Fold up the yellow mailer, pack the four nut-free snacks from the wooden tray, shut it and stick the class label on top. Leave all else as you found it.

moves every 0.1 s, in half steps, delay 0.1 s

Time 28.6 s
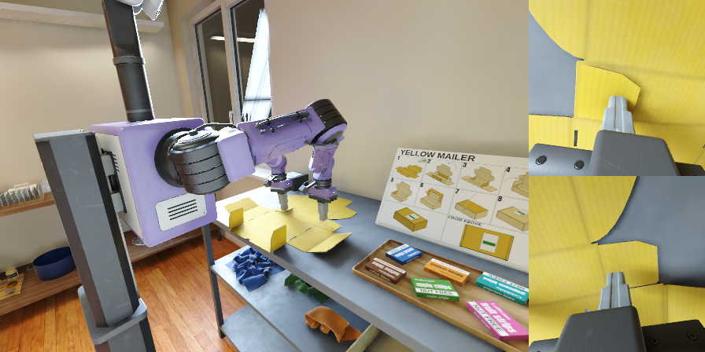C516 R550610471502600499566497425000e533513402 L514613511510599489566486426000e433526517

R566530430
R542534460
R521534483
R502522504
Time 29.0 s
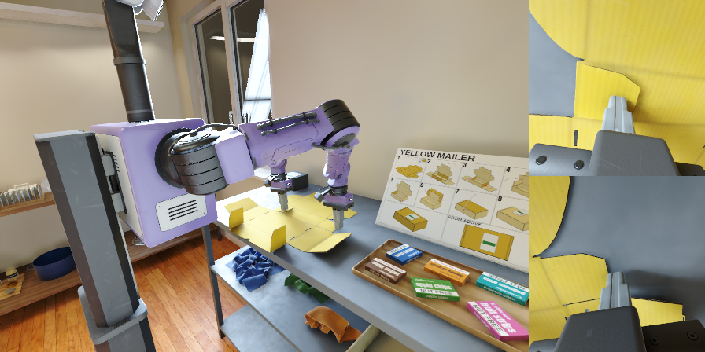C516 R560613459503600497566495425000e538514394 L514613511510599489566486426000e433526517

R493510516
R489490519
R491470517
R487448521
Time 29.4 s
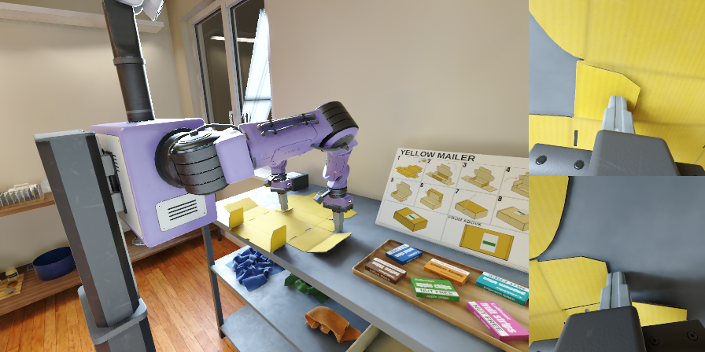C516 R560614460504600496566494425000e537515395 L514613511510599490566486426000e433526517

R479436527e496466500
R470436538e492466504
R462440546e489470513
R455452554e483476523
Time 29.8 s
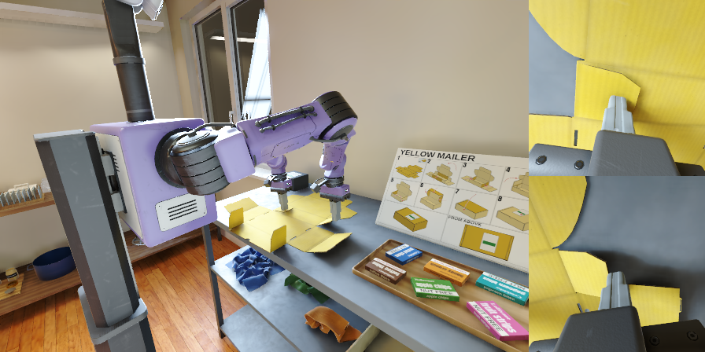C516 R557604463504600496566494425000e536509395 L514613511509599490566486426000e433526517

R451464561e480484533
R447480565e476494541
R445494567e474502545
R445514567504500506500e478516543
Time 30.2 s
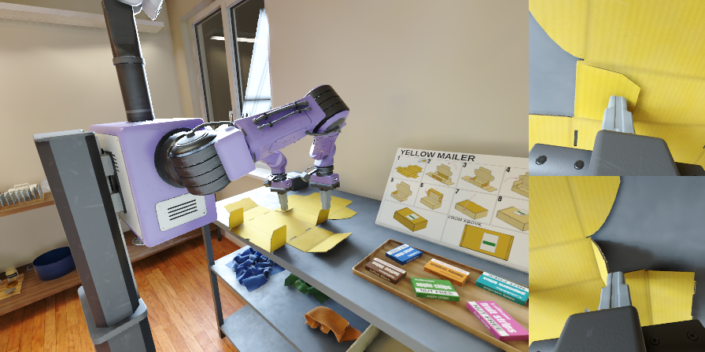C516 R551597470504600496566494425000e534506399 L514613511510599490566486426000e433526516

R445532565509500510500e484528537
R451554559515500513500
R459572552517500515500 L500514504
R472586538517500517500 L491484515500502502500
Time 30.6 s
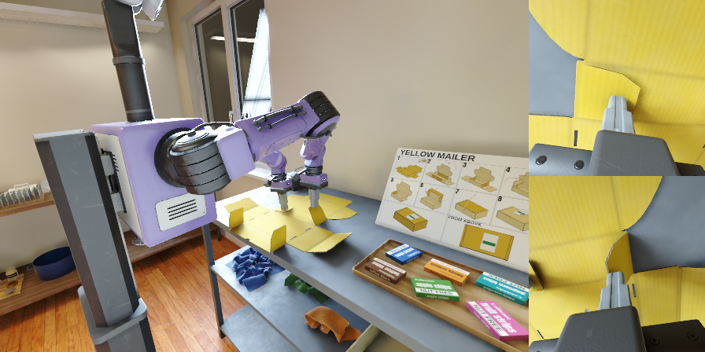C516 R541600482499600502566502425000e531508406 L514613511510599489566485426000e433526516

R485592523515500515500 L479448527502506502500
R495580510511500511500 L468412542504522500500e452450533
R496544504508500506500 L456388546506540496500e438444537
R503492490504498502500 L440390537506560494500e424456540
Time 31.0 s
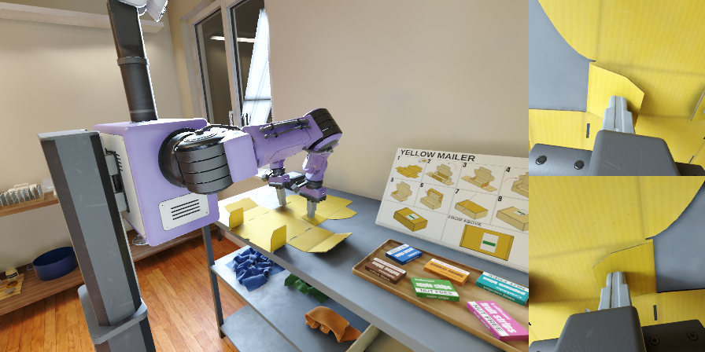C516 R538613486491599509565513425000e531517407 L512606515509599490561486422000e429522519

R513448477502492500500 L427404522506574492500
R526412467504476498500e527446444 L413430483508582492500
R530396458506456496500e530444432 L399454439508588492500
R514402457508434494500e528456430 L383470404510590493500
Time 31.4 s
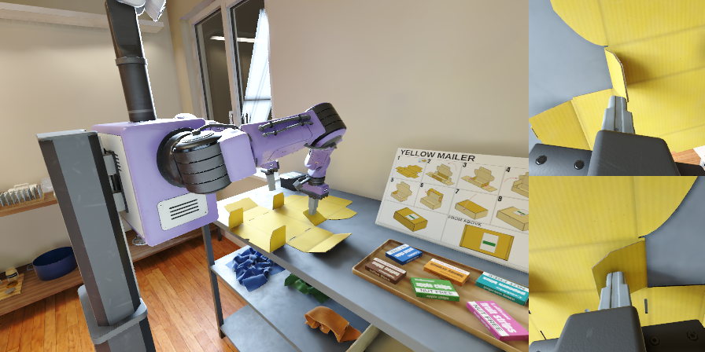C516 R540605482491599510570514430000e533515403 L501592518510599490527487405000e416515525

R490420460508418492500e523470439 L374480385510592493500
R454452470510408491500 L371490381512590497500
R427482482510404491500 L371498379512588503500e436494509
R405502489512404491500 L371506379515586509500e460492504
